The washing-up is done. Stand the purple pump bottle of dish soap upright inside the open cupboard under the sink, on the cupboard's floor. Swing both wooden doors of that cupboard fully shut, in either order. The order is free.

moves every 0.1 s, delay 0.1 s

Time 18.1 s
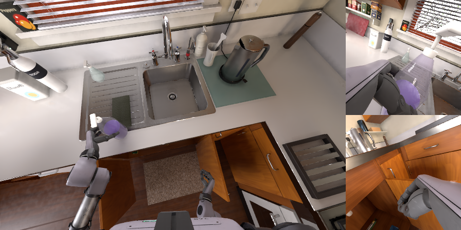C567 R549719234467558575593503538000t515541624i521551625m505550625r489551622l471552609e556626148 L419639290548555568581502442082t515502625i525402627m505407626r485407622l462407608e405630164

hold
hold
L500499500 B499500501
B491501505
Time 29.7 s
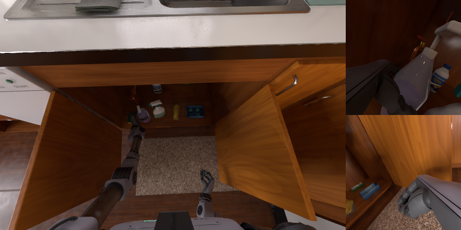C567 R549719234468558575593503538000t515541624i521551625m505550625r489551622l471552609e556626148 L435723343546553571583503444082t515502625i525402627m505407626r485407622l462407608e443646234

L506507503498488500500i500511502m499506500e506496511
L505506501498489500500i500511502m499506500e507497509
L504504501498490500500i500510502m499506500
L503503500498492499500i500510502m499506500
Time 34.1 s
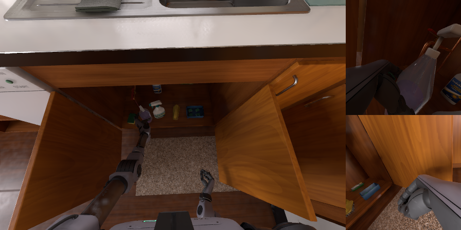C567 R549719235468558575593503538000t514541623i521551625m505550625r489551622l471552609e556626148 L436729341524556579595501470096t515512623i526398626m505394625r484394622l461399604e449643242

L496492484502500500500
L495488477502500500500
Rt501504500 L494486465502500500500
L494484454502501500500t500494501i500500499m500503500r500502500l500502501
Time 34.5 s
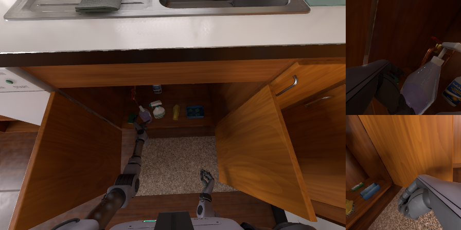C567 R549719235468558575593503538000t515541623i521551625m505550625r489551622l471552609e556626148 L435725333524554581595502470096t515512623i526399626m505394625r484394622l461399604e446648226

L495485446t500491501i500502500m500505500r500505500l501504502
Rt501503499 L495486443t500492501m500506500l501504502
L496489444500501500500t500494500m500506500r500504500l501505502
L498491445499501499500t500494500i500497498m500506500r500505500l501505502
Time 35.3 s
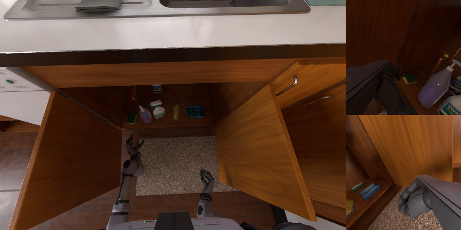C567 R549719234467558575593503538000t515541624i521551625m505550625r489551622l471552609e556626148 L432716287525556579595501469077t515496624i525401626m505407625r485404622l464413610e440646176

L500494445497501499500t500495500m500505500r500505500l501504500
L499495450497500499500t500495500m500505500r500505500l501505500
L499496462497500499500t500496500m500505500r500505500l501505500
L500497476498500499500t499496500m500505500r500505500l501505500
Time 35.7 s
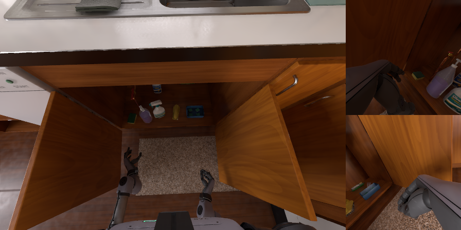C567 R549719234468558575593503538000t515541624i521551625m505550625r489551622l471552609e556626148 L432714265527560575595498468069t516490624i526397625m505413625r485411622l465419609e439636158

L500498489t499496500m500505500r500505500l501505500
Lm500505500r500505500l501505500
Lt500497500m500505500r500505500l501505500
Lt500497500m500505500r500505500l501505500
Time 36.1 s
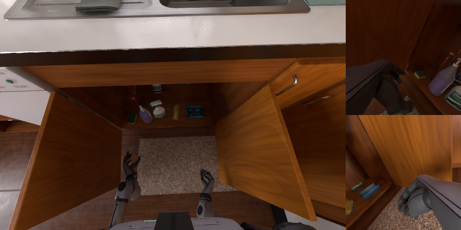C567 R549719234468558575593503538000t515541624i521551625m505550625r489551622l471552609e556626148 L432713260527561575595497468062t515486624i526397625m505420625r486417622l466426609e438633153

Lt500497500m500505500r500505500l501505500
Lt500497500m500505500r500505500l501505500
L500500499t500497500m500505500r500505500l501505500
Lt500497500m500505500r500505500l501505500
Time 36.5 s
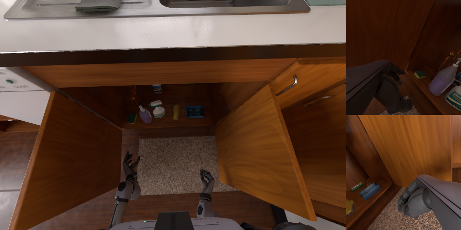C567 R549719234468558575593503538000t515541624i521551625m505550625r489551622l471552609e556626148 L431713260527561575595497468055t515482624i526397625m505426625r487423622l468432609e438633153

Rt500502499 Lt500497500m500505500r500505500l501505500
Lt500497500m500505500r500505500l501505500
L500501499t500497500m500505500r500505500l501505500
Lt500497500m500505500r500505500l501505500
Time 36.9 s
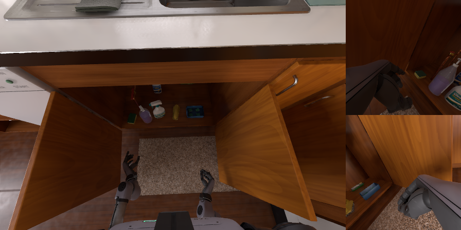C567 R549719234468558575593503538000t515541624i521551625m505550625r489551622l471552609e556626148 L432713260527561575595497468049t515479624i526397625m505433625r487430622l469439609e438633153

Lt500497500m500505500r500505500l501505500
Lt500497500m500505500r500505500l501505500 B495502500
Lt500496500m500505500r500505500l501505500 B483506501
Rt501503499 Lm500505500r500505500l501504500 B469510501
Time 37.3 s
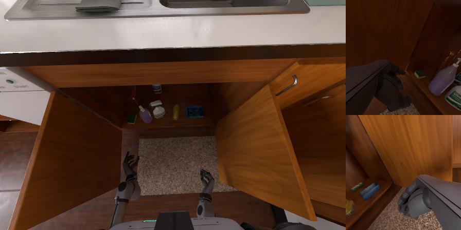C567 R549719235468558575593503538000t515541624i521551625m505550625r489551622l471552609e556626148 L432713260527560575595497468042t515475624i526397625m505439625r488436622l470445609e438633153

Lt500496500m500505500r500505500 B461512502
Lt500496500m500505500r500505500 B463511502
Lt500496500m500505500r500505500 B476508501
Lt500496500m500505500r500505500
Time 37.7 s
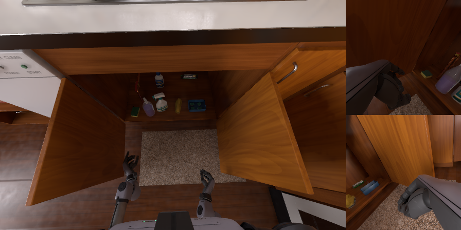C568 R549719233467559574593504538000t515541624i521551625m505550625r489551622l471552609e557625151 L431713258527561574595497468034t515470624i526397625m505445625r488442622l471448609e439632156

L504498516t500496500r500506500
Lt500496500
Lt500496500m500501500
Lt500496500
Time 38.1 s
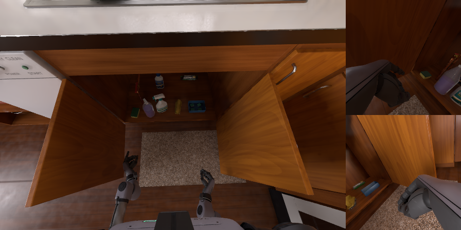C567 R549719236468558575593503538000t515541624i521551625m505550625r489551622l471552609e556626147 L432713261527560575595497468028t515466624i526397625m505449625r489448622l471448609e438633151

Lt500496500
Lt500496500
Lt500496500
Lt500496500
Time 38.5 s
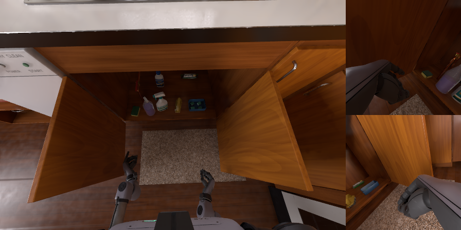C567 R549719234468558575593503538000t515541624i521551625m505550625r489551622l471552609e556626149 L432713259527561575595497468023t515461624i526397625m505450625r489449622l471448609e438633153

Lt500498499i500501500r499490501l498490501
Lt501491496i500506501m500503498r498481500l496481500
Lt502482492i499511502m500505497
Lt500499501i500501500m500501500r501507499l502509499
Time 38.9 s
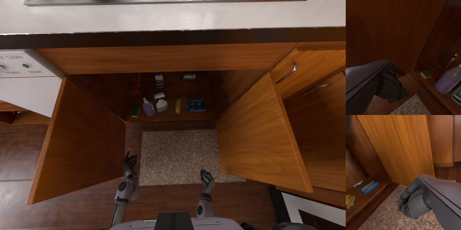C567 R549719234468558575593503538000t515541624i521551625m505550625r489551622l471552609e556626148 L432713260527561575595497468015t516456623i525401626m505450625r488436622l468435610e438633153

Lt499504503i500501499m500500501r501506500l501506499
hold
Li500502499r500502500l500501500
Li500504500r501506500l501504500
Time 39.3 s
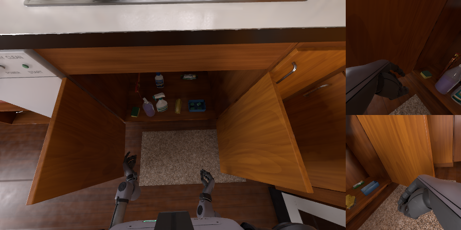C567 R549719235468558575593503538000t515541624i521551625m505550625r489551622l471552609e556626148 L432713260527561575595497468012t517454624i525405626m505450626r488440622l469439609e438633152

Li500505500
Li500505500r501506499l501505500
Li500505500r500504499l501504500
Li500505500r500503500l501504500
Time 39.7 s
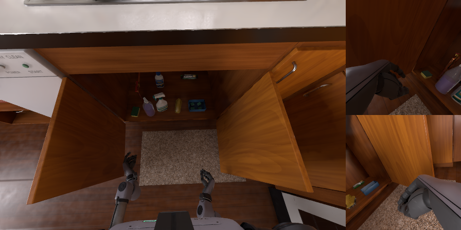C567 R549719234468558575593503538000t515541624i521551625m505550625r489551622l471552609e556626148 L432713260527561575595497468009t516455624i524410625m505450626r489447622l470445609e438633153

Li500505500
Li500505500
Li500505500
Li500505500
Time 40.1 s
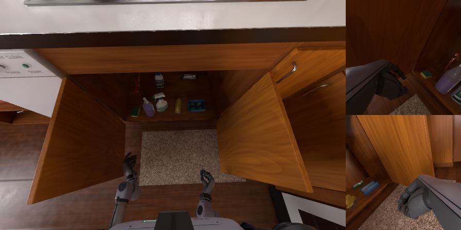C567 R549719234468558575593503538000t515541624i521551625m505550625r489551622l471552609e556626148 L432713260527561575595497468006t516455624i524417625m505450626r489449622l471448609e438633153

Li500505500
Li500505500
Li500505500
Li500505500
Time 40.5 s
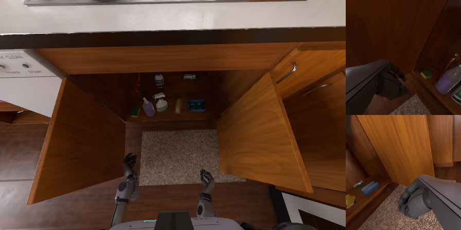C567 R549719234468558575593503538000t515541624i521551625m505550625r489551622l471552609e556626148 L432713260527561575595497468003t516455624i523423625m505450626r489449622l471448609e438633153

R501500499 L500500499i500505500
R508499497 L498501492i500505500
R517499493501499500500 L496503482499499499500i500505500
R530498487501497500500 L493505468498499498500i500505500
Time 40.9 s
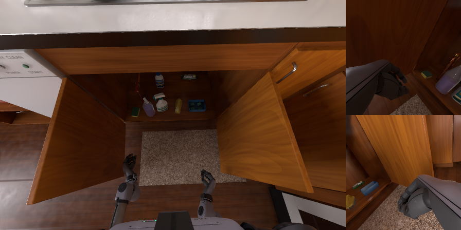C567 R551718234467558575593503538000t515541624i521551625m505550625r489551622l471552609e557625148 L431714258527561575595497468000t516455624i523429625m505450626r489449622l471448609e438632152

R541497482501496500500 L490506456497499498500i500505500
R549495480501496500500 L488507449496499497500i500505500
R551494481501496500500 L486507447496499497500i500505500
R551493484501496500500 L481507449496500497500i499505500
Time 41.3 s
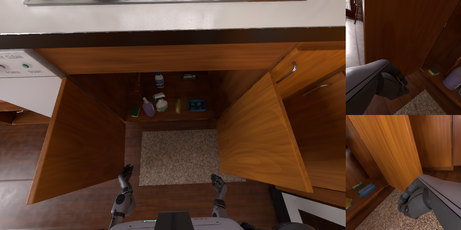C567 R568717226463557574590503543000t515541624i521551625m505550625r489551622l471552609e572621147 L426716239529563572595491470000t516455624i522435625m505450626r489449622l471448609e435625144

R552493486501495500500 L477506451495500497500i499505500
R552491488501495500500 L471505454495500497500i499506500
R553490491501495501500 L465504457496501496500i499506500
R552489499501495501500 L458503468497502496500i499506499
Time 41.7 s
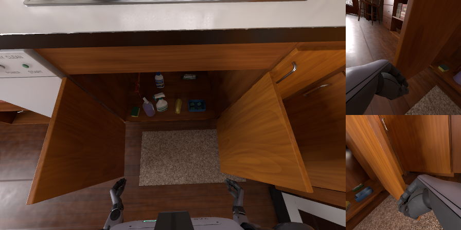C567 R590713220457555571587503550000t515541624i521551625m505550625r489551622l471552609e592614149 L416719219532566568594485470000t516455624i521442626m505450626r489449622l471448609e428615137

R550488509501494501500 L450502479497503496500i499507499
R537488525502493501500 L448498500498505496500t499498499i500503499m500500499
R523489539502493501500 L449495517499506495500
R504492542502495501500 L461494532501507495500
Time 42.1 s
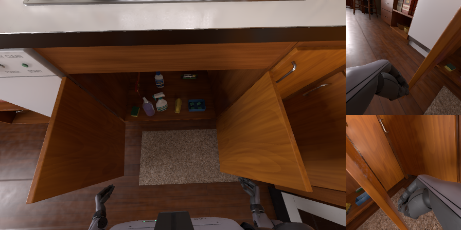C567 R609708226449553568581503559000t515541624i521551625m505550625r489551622l471552609e608609158 L396719212541566562591477464000t516456624i521445626m505450625r489449622l471448609e411609139

R491495538502496501500 L475494539502507495500t500496499i500503499
R483497530502498501500 L492495538503506496500
R479498527502498501500 L504496535503505497500
R472499527503499500500 L514498533503504497500t499497499i500503499
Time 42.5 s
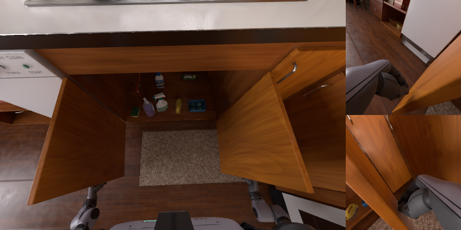C567 R605706241445550567578503563000t515541623i521551625m505550625r489551622l471552609e612610163 L388716228552561560585473455000t516455624i521445626m505450625r489449622l471448609e399610147

R466499530503499500500t501506498i500495498m500499499 L520498533503504497500
R461498533502499501500t501503499i500497499 L527498535504505497500t500495498i500505498m500502499
R459498536502500501500m500499500 L533499537504505497500t500498499i500503499m500501500
R461498537503500500500 L537498539504505498500t500498499e527527507
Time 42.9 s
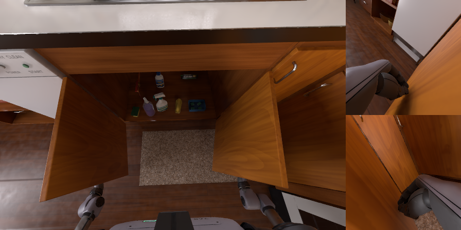C567 R590705254443547568577501564000t515541623i521551625m505550625r489551622l471552609e607617164 L398715242558556559580471448000t516455624i521445625m505449625r489449622l471448609e402617151

R463498537502501499500 L537498540504505498500
R465498537502501499500 L537498540504505498500t500497499m500501499
R463498539502502499500 L536497542504505499500
R464499542502502499500 L534497543504505500500
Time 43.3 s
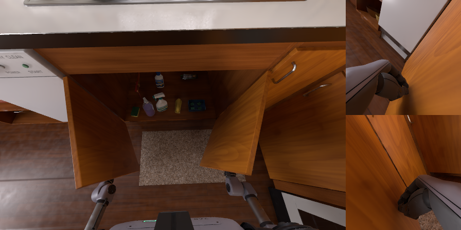C567 R574705270445545570578498563000t515541623i521551625m505550625r489551622l471552609e595628166 L414714259564551558575472440000t516455624i521444626m505450625r489449622l471448609e413628156

R465499543502503499500 L533497545504504500500
R467500544503503498500 L533497546504504500500
R469501544503502498500 L532497546504503501500
R471501545502502498500t501507498i500495499m500498499 L530497547503503502500
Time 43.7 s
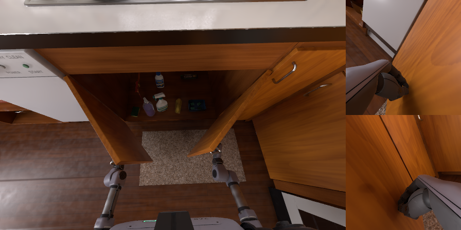C567 R560705288449544574581494559000t515541624i521551625m505550625r489551622l471552609e580639174 L428713277567548557572476434000t516455624i521445626m505450625r489449622l471448609e426639165

R473501545502502498500t503519492i499489495m500495497 L527497548503503502500
R475501544502502499500t504530485i499482491m500492495 L525497548503503502500
R477501543501502499500t505531483i498481490m500492495 L522497547503502502500
R481500540501501499500t505529484 L518496544503501501500
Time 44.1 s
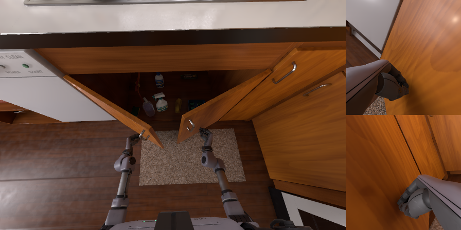C567 R549705307452542577582490556000t514545622i521551625m505549625r489551622l471552609e567647188 L439712297568547556570481431000t516455624i521445626m505450625r489449622l471448609e437647180

R483499538 L517496542502501501500
R487498535501500499500t505524487i499484492m500493496 L515496538502502501500
R489498532t503516492i499488495m500495498 L512496535
R491498528t502508496i499493497m500497499 L509496530501501501500
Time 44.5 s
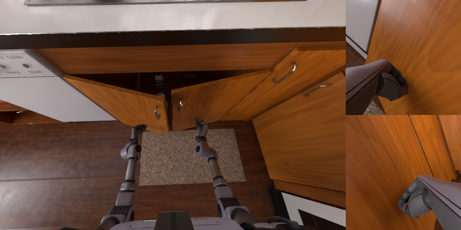C567 R542705323453542578582489556000t514546622i521551625m505550625r489551622l471552609e560651202 L446710314569546556568485429000t516455624i521445626m505450625r489449622l471448609e444650195

R492498525t501499499i500498499m500499500 L507496526501500501500
R494498520t500497500i500499500m500501500 L505497521501500501500
R495499515m500501500 L505498517
R497499508 L503499509
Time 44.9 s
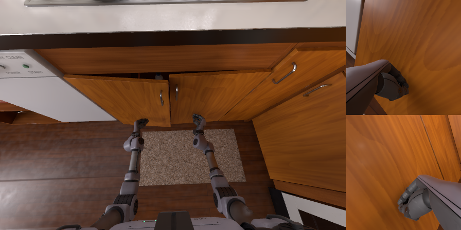C567 R539704333453542578582488556000t514542622i521552626m505550625r489551622l471552609e557651212 L449708325569546556568487428000t516455624i521445626m505450625r489449622l471448609e447651205

R499500502500500499500
hold
Rm500499500
Rt501501500i500498499
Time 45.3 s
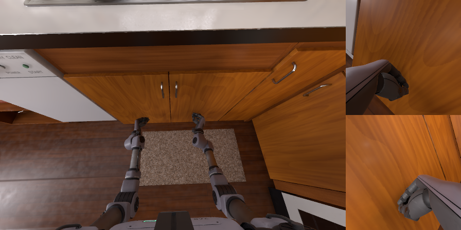C567 R539704334454542578582488556000t514541622i521552626m505551625r489551622l471552609e556651214 L450708326569546556568487428000t516455624i521445626m505450625r489449622l471448609e447651208

hold
R501499502t501502500
L499499501
hold
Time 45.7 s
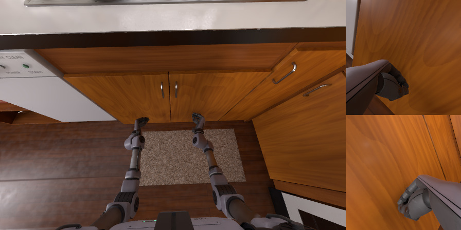C567 R539704334454542578582488556000t514541623i521551625m505550626r489551622l471552609e556651214 L450708326569546556568487428000t516455624i521445626m505450625r489449622l471448609e447651208

Rm500499500
Rm500499499 L500500500
Rm500498499
R501499496t500497501i500503501m500504501r500505501l499504501 L500499496t499502500i500498500m500496501r500495501l499496501
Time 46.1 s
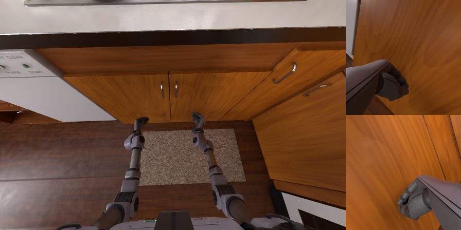C567 R539704334454542578582488556000t514541623i521551626m505550625r489551622l471552609e556651215 L449708327569546556568487428000t516455624i521445626m505450625r489449622l471448609e447651208

R503498489t500476504i502523504m500521504r498525505l495523502 L498498489t499524504i502479504m500479505r498480504l496480503
R506497476t499459502i504546501m500541503r496547502l491541497 L496497476t499542503i503466503m500459504r496458503l492461498
R509495463t501455499i505547497m500548499r496547498l492539494 L493495463t500551498i504462499m500452499r496458500l491459493
R512494454t501468496l495523494 L492494452i503472495r497471497
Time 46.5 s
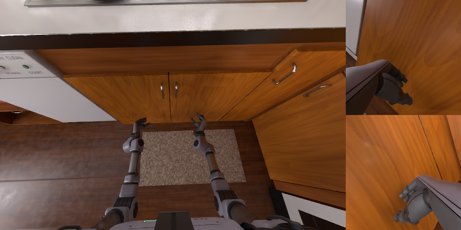C567 R541702328454542578582488556056t514512627i524585629m505581630r486586626l464584610e557651209 L448707320568546556568487428052t515486628i524418629m505419630r486418626l465418611e447651202

R513493449m500517497l498510496 L491493448i502483496m500483496r499486497l497487494
R513492451m500506498l499505497 L491492450r499491497
R513491454 L491491454
R510492463 L493493462l500501501
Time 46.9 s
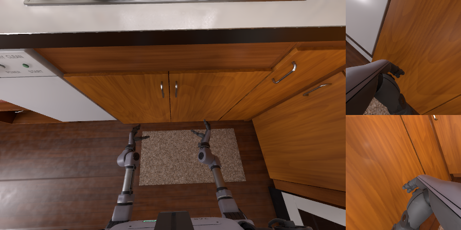C567 R546699308454543578582488556096t515489623i526605625m505606626r484606622l461599605e562648190 L444704299568546556568487428096t515512623i526396625m505394626r484395622l460399603e444648183

R507495473 L494495473r500499500
R504497485 L496497485l500500501
R502499496 L499498495l500499499
hold
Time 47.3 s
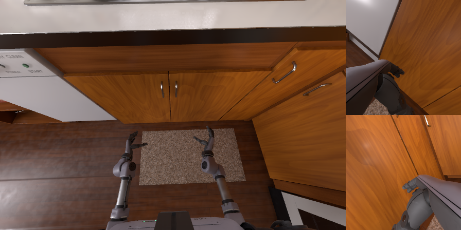C567 R549697297454542578582488556096t515488623i526605625m505606625r484606622l461599605e565644178 L442702289568546556568487428096t515512623i526396625m505394626r484393622l461400604e440644171

L500500502
hold
hold
hold
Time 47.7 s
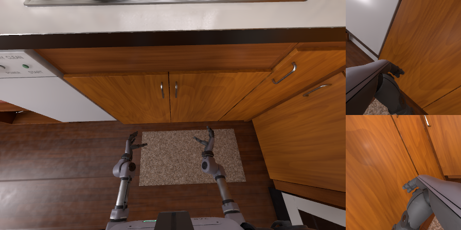C567 R549697297454542578582488556096t515488623i526605625m505606625r484606622l461599605e566644178 L442702289569546556568487428096t515512623i526396625m505394626r484393622l461401605e440644171

R499501498 L500501498
hold
hold
hold
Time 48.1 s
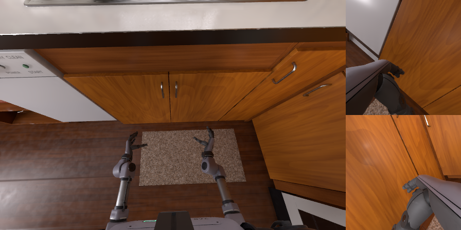C567 R549698297454542578582488556096t515488623i526605625m505606625r484606622l461599605e565644177 L442702288569546556568487428096t515512623i526396625m505394626r484393622l461401605e440643170

hold
hold
hold
hold
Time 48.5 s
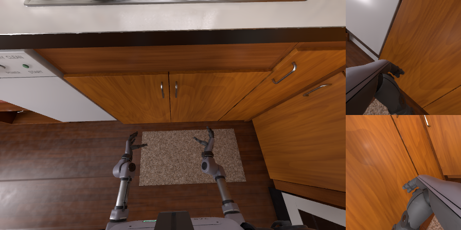C567 R549698297454542578582488556096t515488623i526605625m505606625r484606622l461599605e565644177 L442702288569546556568487428096t515512623i526396625m505394626r484393622l461401605e440643170

hold
hold
hold
hold
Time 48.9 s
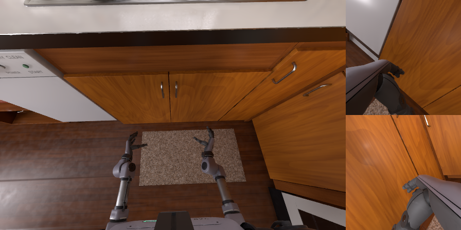C567 R549698297454542578582488556096t515488623i526605625m505606625r484606622l461599605e565644177 L442702288569546556568487428096t515512623i526396625m505394626r484393622l461401605e440643170

hold
hold
hold
hold
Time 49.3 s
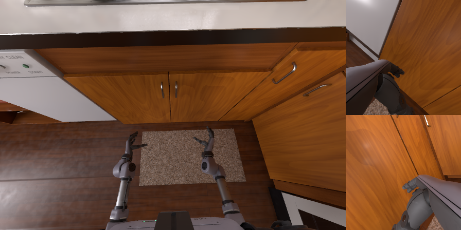C567 R549698297454542578582488556096t515488623i526605625m505606625r484606622l461599605e565644177 L442702288569546556568487428096t515512623i526396625m505394626r484393622l461401605e440643170

hold
hold
hold
hold
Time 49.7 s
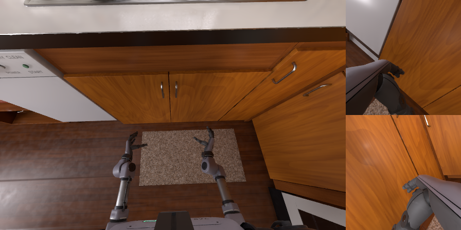C567 R549698297454542578582488556096t515488623i526605625m505606625r484606622l461599605e565644177 L442702288569546556568487428096t515512623i526396625m505394626r484393622l461401605e440643170

done
